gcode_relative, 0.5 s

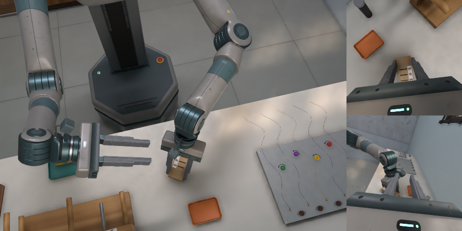R 789 16 273, 16 92 -35, 98 -12 13, 40. L 799 98 21, 31 -22 -93, -54 -84 2, 49. Camera 1028 43 974, -42 9 -90, 24 97 -1

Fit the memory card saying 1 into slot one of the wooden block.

T1 G91 G1 X0.2 Y0.9 Z0.2
T2 G91 G1 X0.3 Y-0.4 Z-0.6 A0.2 B-0.4 C0.0 S70.4
